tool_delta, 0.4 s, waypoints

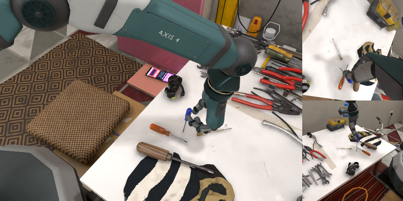R 109 572 430, -52 72 46, 34 67 -66, 0, tips 33 43 123, 18 60 107, 4 49 122. Camera 1086, 0 76 64, 100 0 0

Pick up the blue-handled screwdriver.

R503503504500499501500t500500500i500500501m501500499
